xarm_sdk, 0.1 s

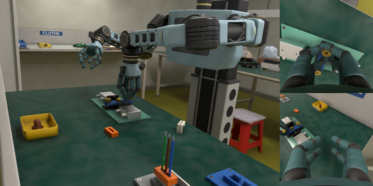R 406 -351 141, 65 48 -59, 59 -81 0, 24, tips 19 -20 131, 19 20 131, -19 21 131, -19 -20 131. L 364 -82 50, 0 0 -100, -19 98 0, 0, tips 19 0 128, 19 -9 133, -19 0 129, -19 7 131. Base. Camera 934 649 319, -63 -73 -27, -77 64 6
right.set_servo_cartesian([406.5, -350.6, 141.1, -179.8, -53.7, 36.1])
right.set_gripper_position(184)
right.move_thumb(18.6, -20.0, 131.4)
right.move_index(18.6, 20.4, 131.4)
right.move_middle(-18.6, 20.6, 131.2)
right.move_ring(-18.6, -20.4, 131.2)
left.set_servo_cartesian([363.7, -81.6, 49.9, -180.0, 0.1, -169.3])
left.set_gripper_position(0)
left.move_thumb(19.3, -0.2, 128.3)
left.move_index(18.6, -8.7, 133.0)
left.move_middle(-18.6, -0.3, 128.9)
left.move_ring(-18.6, 7.1, 131.0)
base.move(0.0, 0.0, 0.0)

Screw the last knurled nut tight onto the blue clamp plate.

right.set_servo_cartesian([406.2, -350.8, 141.2, -179.8, -53.7, 36.1])
right.set_gripper_position(186)
right.move_thumb(18.6, -20.2, 131.4)
right.move_index(18.6, 20.1, 131.5)
right.move_middle(-18.6, 20.7, 131.5)
right.move_ring(-18.6, -20.6, 131.6)
left.set_servo_cartesian([363.2, -82.0, 50.3, -180.1, 0.1, -162.3])
left.set_gripper_position(2)
left.move_thumb(18.3, -1.2, 127.3)
left.move_index(18.6, 6.3, 124.0)
left.move_middle(-18.6, 4.7, 124.9)
left.move_ring(-18.6, -3.9, 125.0)
base.move(0.1, 0.1, 0.0)
